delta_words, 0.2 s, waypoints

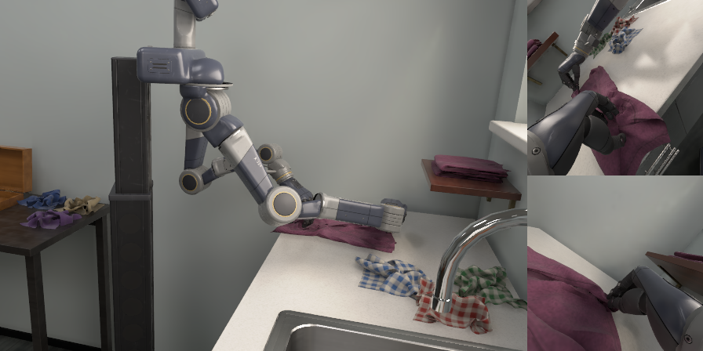R 402 494 1358, 19 79 59, 25 -62 75, 0, tips 15 42 126, 22 51 126, 2 49 126, -13 47 121, -28 49 110. L 131 513 1386, 5 100 -3, -82 6 56, 36, tips 15 -22 124, 21 -74 125, 4 -73 125, -12 -68 122, -27 -70 109. Base. Camera 1442, 1 25 97, 100 -5 0

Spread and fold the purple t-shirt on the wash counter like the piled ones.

R left 1 down 3 near 5t506545475i496475487m504486492r500500500 L left 1 down 3 tipaway 0 close 1t500499500i500501500m500500500r500500500l500500500 B500500500
